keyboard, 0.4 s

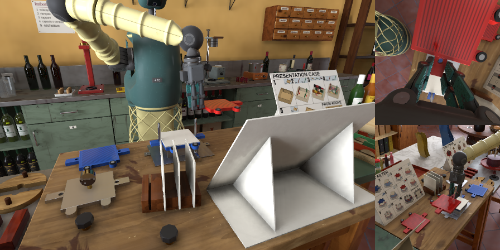R 33 213 779, 9 100 3, 34 0 -94, 28. Base. Camera 388, 0 36 93, 100 0 0

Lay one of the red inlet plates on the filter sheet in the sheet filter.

> a78 s40 x28
